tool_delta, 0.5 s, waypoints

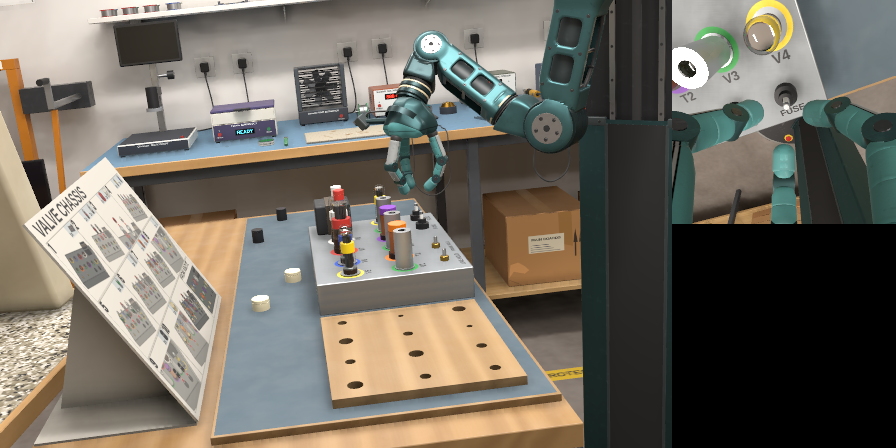R 114 322 1410, 0 100 0, 74 0 67, 35, tips 0 -26 152, 22 13 152, -22 13 152. Base. Camera 452, -3 26 96, 99 10 0

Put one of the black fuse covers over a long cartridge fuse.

R474472444500500536502t500499500i501500500m499501500 B501500500
